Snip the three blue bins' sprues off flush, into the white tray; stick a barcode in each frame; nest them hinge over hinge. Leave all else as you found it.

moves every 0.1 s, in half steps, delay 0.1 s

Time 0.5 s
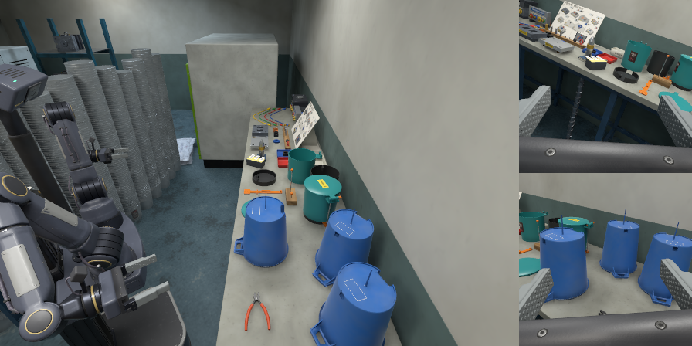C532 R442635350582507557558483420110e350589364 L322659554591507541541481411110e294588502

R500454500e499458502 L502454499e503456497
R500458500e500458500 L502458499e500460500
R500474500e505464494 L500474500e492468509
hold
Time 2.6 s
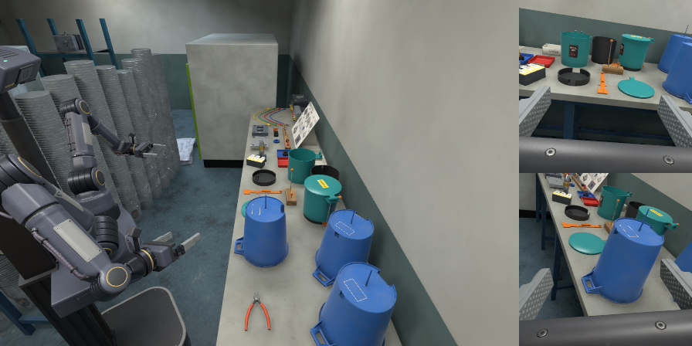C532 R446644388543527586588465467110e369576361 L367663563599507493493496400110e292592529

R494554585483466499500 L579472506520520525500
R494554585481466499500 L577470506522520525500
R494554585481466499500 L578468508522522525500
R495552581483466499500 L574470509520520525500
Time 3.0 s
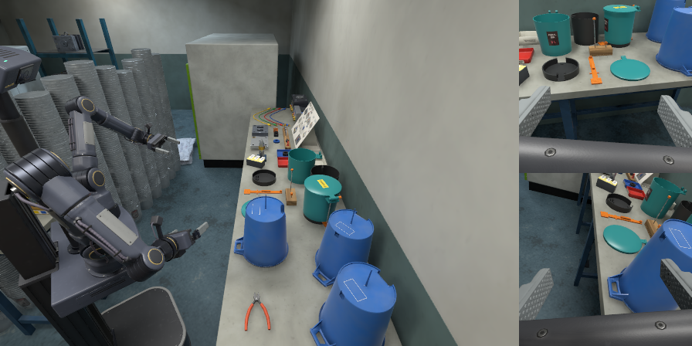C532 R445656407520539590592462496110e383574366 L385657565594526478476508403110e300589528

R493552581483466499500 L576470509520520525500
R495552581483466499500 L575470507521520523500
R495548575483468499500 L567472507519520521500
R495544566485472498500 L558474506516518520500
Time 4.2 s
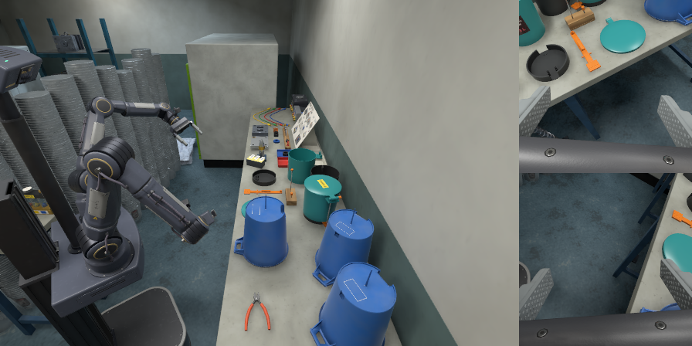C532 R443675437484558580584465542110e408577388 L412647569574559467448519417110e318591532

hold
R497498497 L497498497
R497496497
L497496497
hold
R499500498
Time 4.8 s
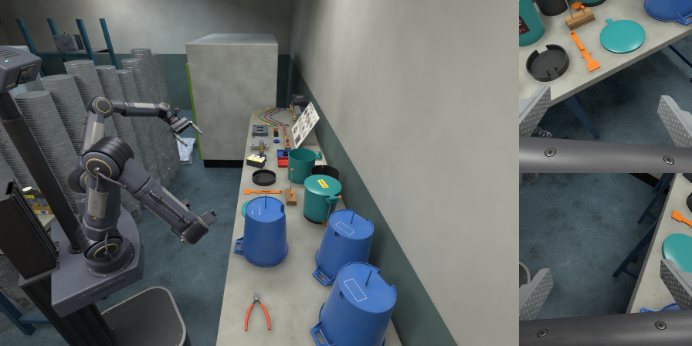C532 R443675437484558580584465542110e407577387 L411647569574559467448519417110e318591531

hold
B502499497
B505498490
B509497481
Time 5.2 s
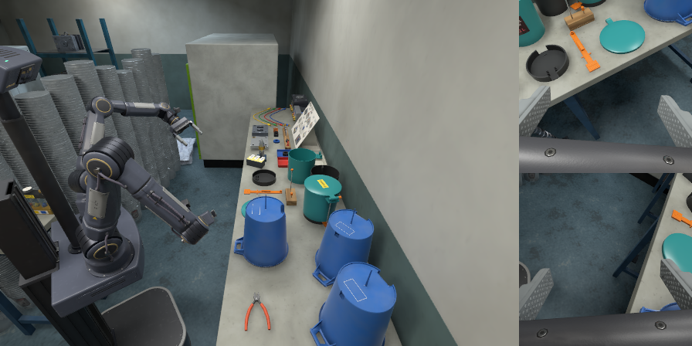C532 R444675436485558580584465542110e408577387 L413647568574559467447519417110e320591532

B513495472
B517493463
B520491456
B523489450
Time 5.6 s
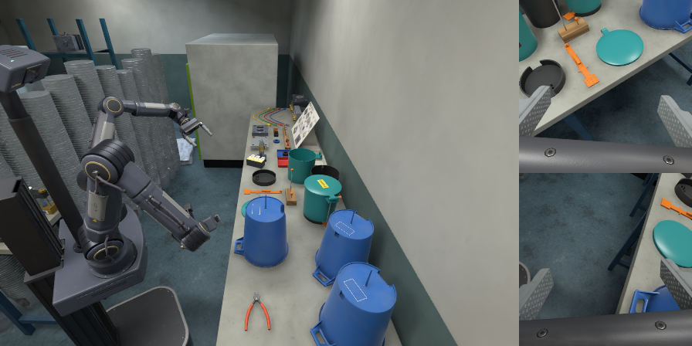C532 R451675427492558581587465534110e411577381 L432647562570559460440519423110e339591534

B526488443
B529487436
B532486430
B534484426
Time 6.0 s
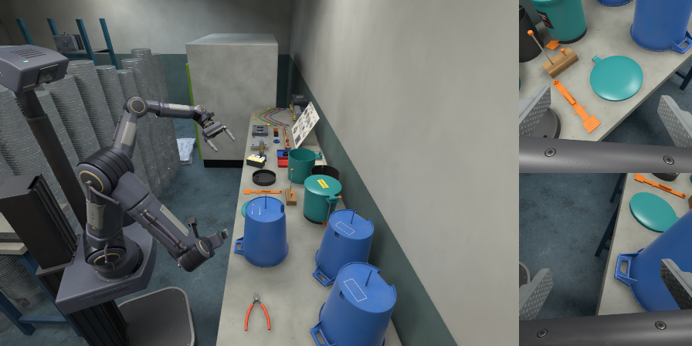C532 R462675408507558581592465518110e414577368 L467647543562559448427519434110e372591533

B535483422
B535483421
B537483419
B538482418
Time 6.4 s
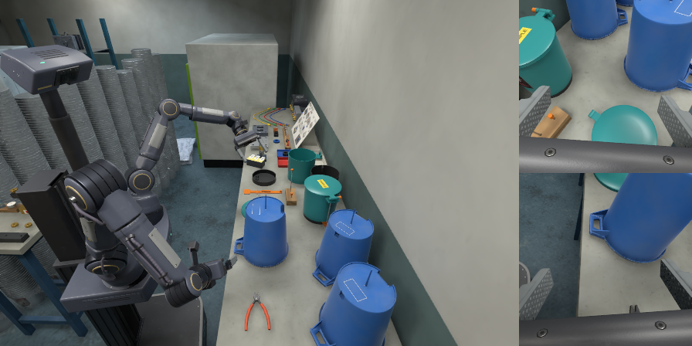C532 R471675379526558577594465495110e415577352 L508647510548559435413519454110e414591521

B537482419
B536483420
B535483421
B533484425
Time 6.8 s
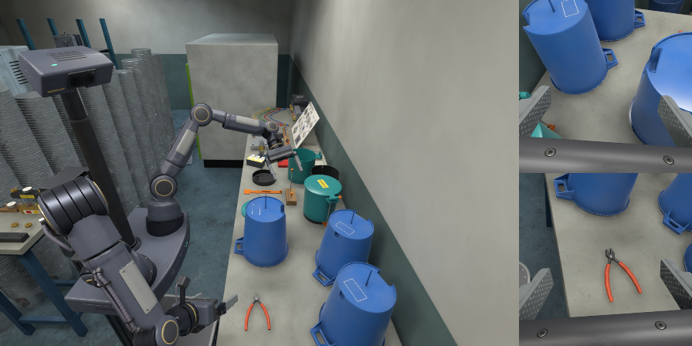C532 R473675348544558569590465473110e412577336 L541647466530559425405519476110e452591501

B533485426
B531486434
B528487440
B525489445
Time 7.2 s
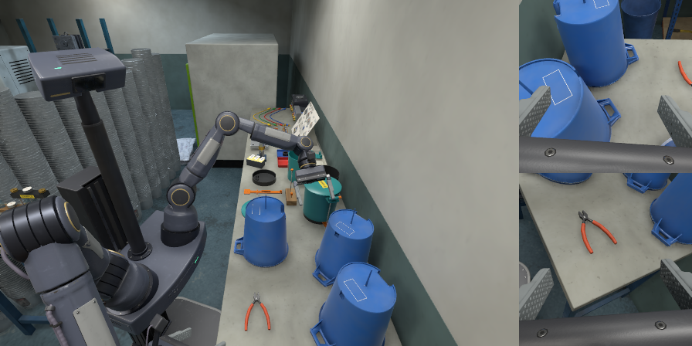C532 R469675322557558558582465454110e407577323 L560647422514559421402519497110e479591476

B522490451
B519492459
B515494466
B511495475
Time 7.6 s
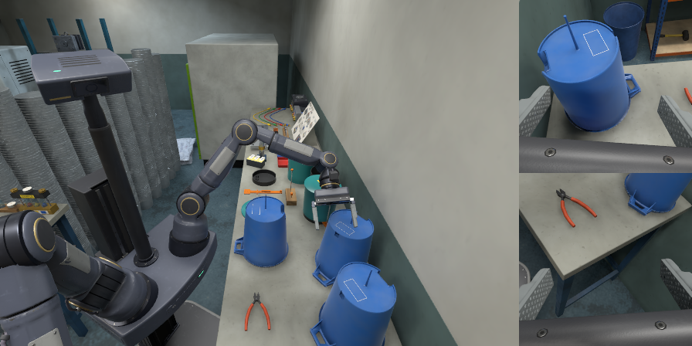C532 R463675306565558549575465443110e402577316 L567647392503559420402519511110e494591459

B508497484
B504499493
hold
hold
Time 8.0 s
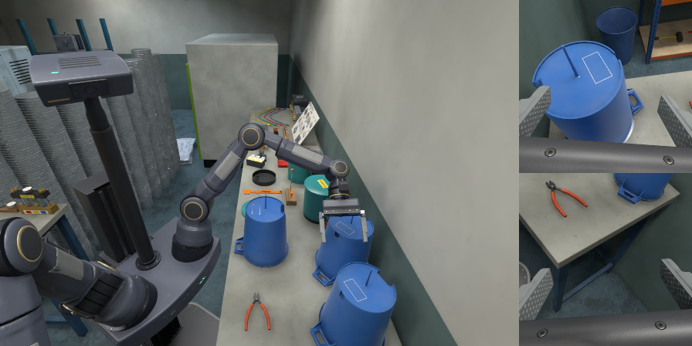C532 R461675301567558547572465440110e401577315 L569647383499559419403519515110e497591454

hold
hold
R504502507501496502500 L509500503
R511506517499490504500 L519502507
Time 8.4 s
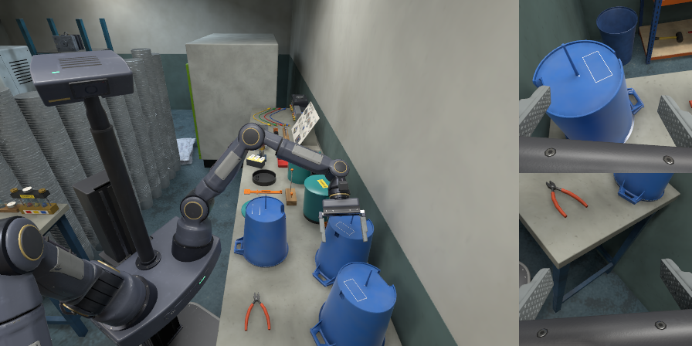C532 R461675301566558547572465441110e402577314 L569647384500559419403519514110e498591454

R524514532500482506500 L526506509499498498500
R535520546501474510500 L528506508
R541522554500468513500 L519502507
R547524559500464515500 L507500504
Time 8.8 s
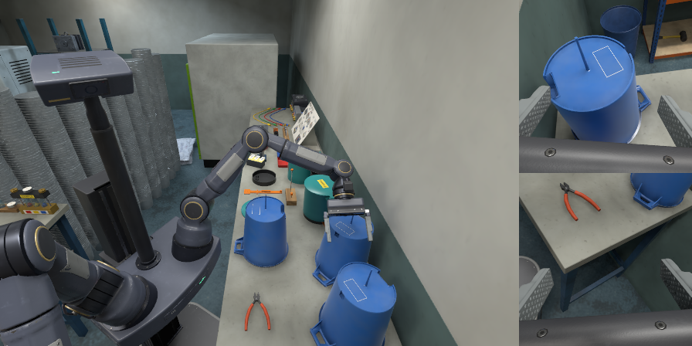C532 R467678309555562556583470453110e411579314 L575648385501559419403520514110e501595453

R547526561500462515500
R547528561500464513500
R552530568500464513500e585530520
R554532576500464513500e590534528
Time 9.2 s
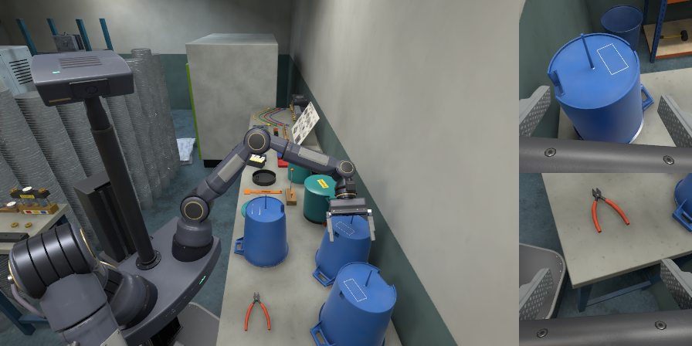C532 R478684323530567568595480478110e428585317 L575648386501559419403520514110e501595453

R554536578499466511500e585538533
R555536580499466511500
R558538583497466511500
R555538580499470511500
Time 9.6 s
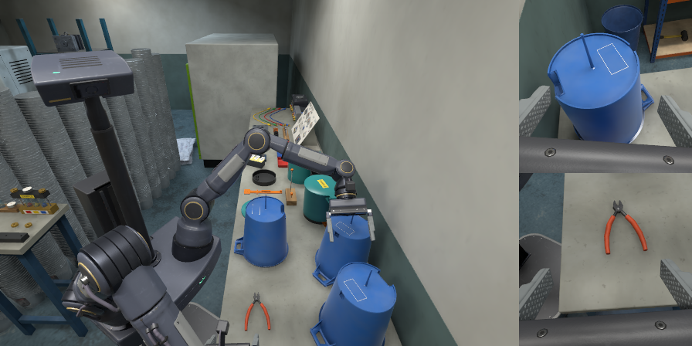C532 R491692340505569572599489504110e446594325 L575649386501559419403520513110e501595453

R556540582498472509500
R553540578498474509500
R550538577498476507500
R543536568500480506500e554564547
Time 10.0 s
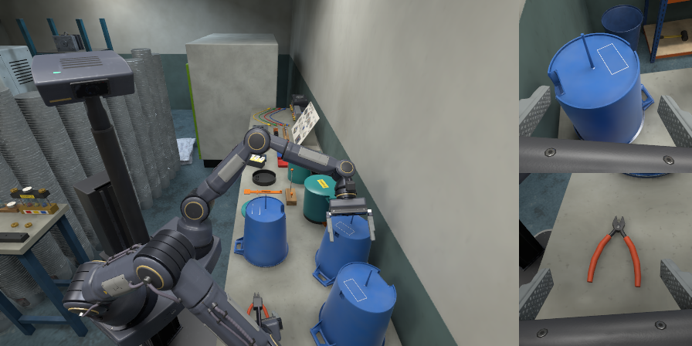C532 R502700356486570570597496524110e458604332 L575648386501559419403520513110e501595453

R532526553499484504500
R520516532499490502500
R508506514
hold
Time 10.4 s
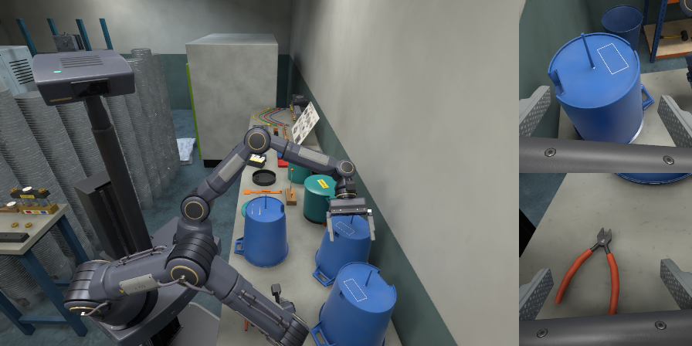C532 R509706368474570567593500536110e466614341 L575649386501559419403520513110e501594453

R498498499
hold
hold
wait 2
R497498497 L495498497
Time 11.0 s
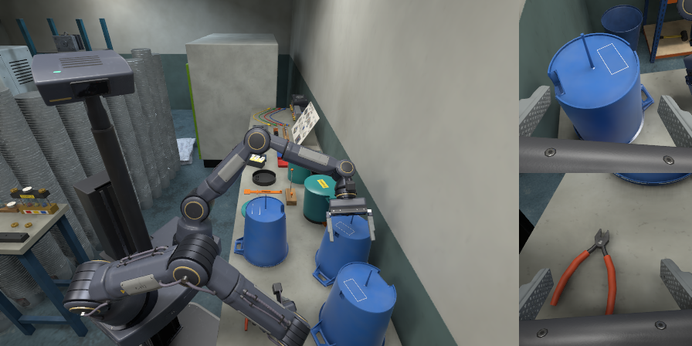C532 R510707368474570567593500536110e467615341 L575648386501559419403520514110e501594453

hold
hold
hold
R498502501500500500460 L502498487499502504470
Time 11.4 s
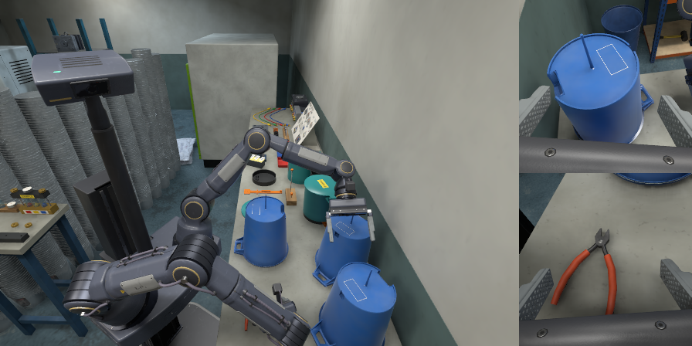C532 R510707368474570567593500536110e467615341 L575649386501559419403520514110e501594453

R497508503500500500460 L507496473500502508500
R498518507502500499460 L513496459501500510500
R497524509502500499460 L515494454500496513500
R497528511500500500460 L519496453502492514500
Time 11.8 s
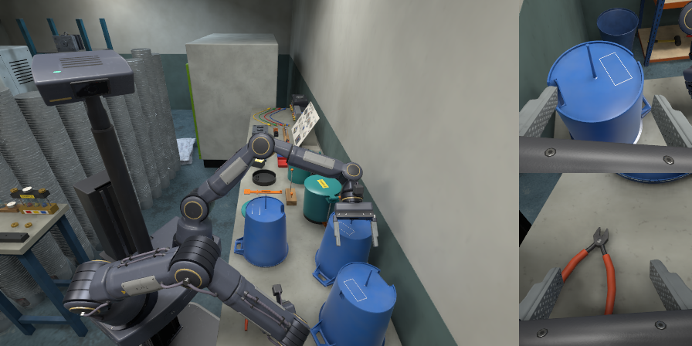C532 R510710369474569568593500536074e468617341 L578648378496559419402512513081e507599448

R497530511500500500460 L520496454504492513500
R495530512500500500462 L515496460506494513500
R495530512 L509498468506496513500
R497528509 L504498480
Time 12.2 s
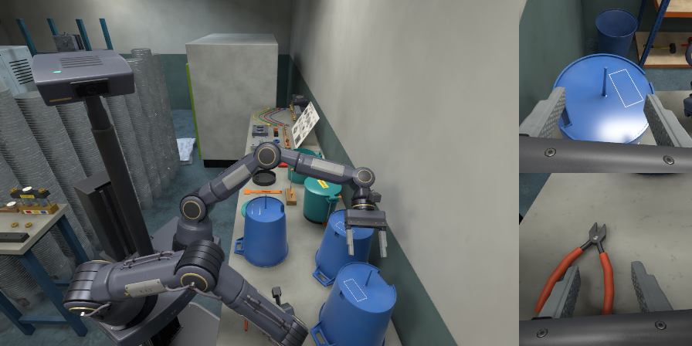C532 R509717372474569568593500536037e470621342 L583648369493561421400501509080e512604440

R498528507
R497522503
R496520501
R498512499
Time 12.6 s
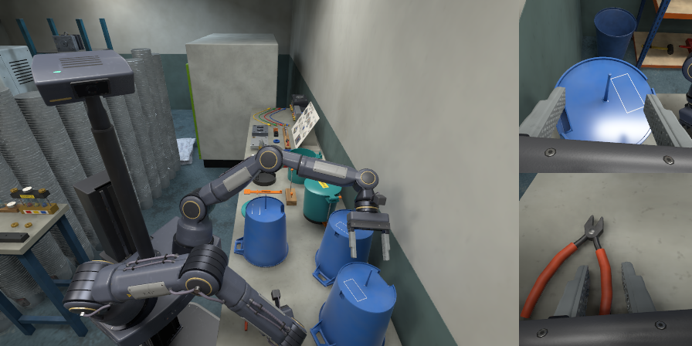C532 R509722373474569567593500536032e471624342 L583648369493561421400500509080e512604439

R498508499
hold
hold
R498500499499500498468
hold
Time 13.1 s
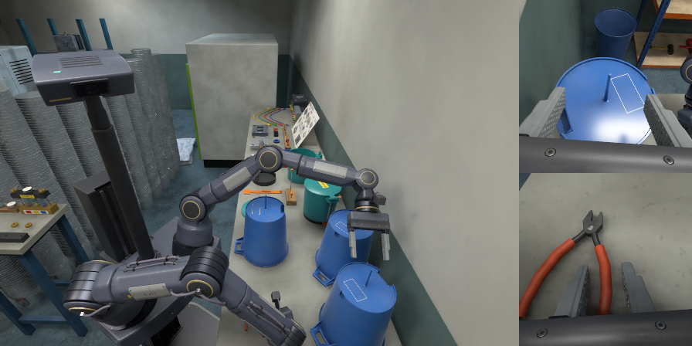C532 R509724373474569567593500536032e472626342 L583648368493561421400500509080e512604439

hold
hold
hold
hold
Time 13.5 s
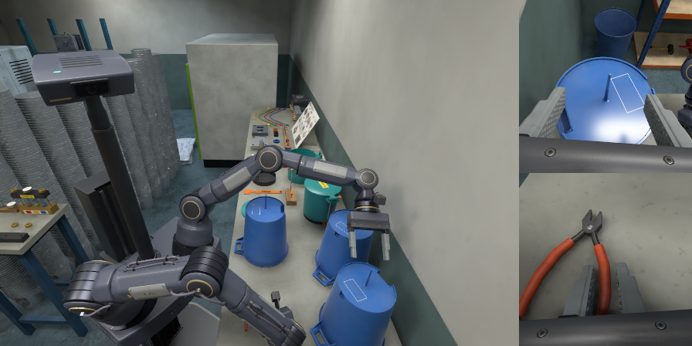C532 R510724373475569567593499536011e472626342 L583648369493561421400500509080e512604439

hold
R496498501
R496494501
R496484501
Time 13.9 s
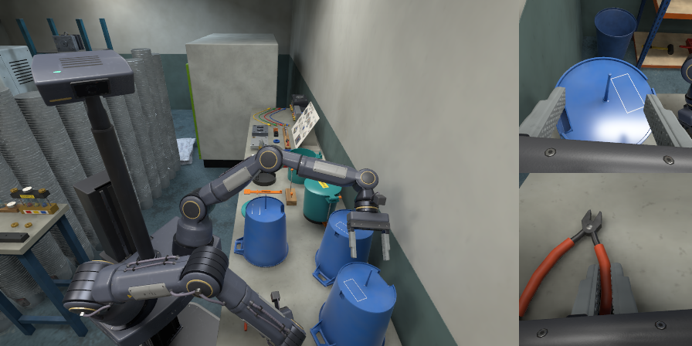C532 R509723373475570567593500536011e471625342 L583648368493561421400500509080e512604439

R500472500500504500500
R506460500502510499500
R513452500503516497500
R517450501505526494500e479458494
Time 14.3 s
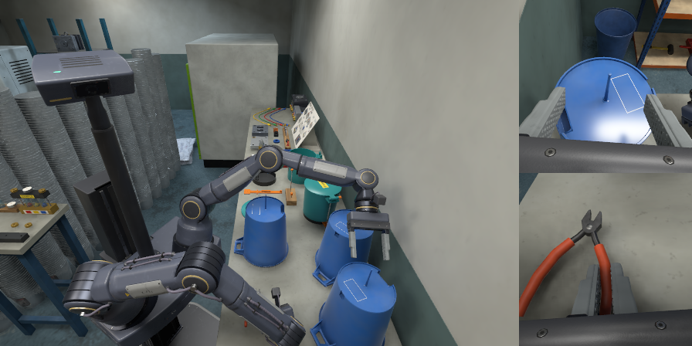C532 R511717373478569569595499531011e470621341 L583648369493561421400500509080e512604439

R521452502504534493500
R527452500506536492500
R529452500506538492500
R527454498504538493500
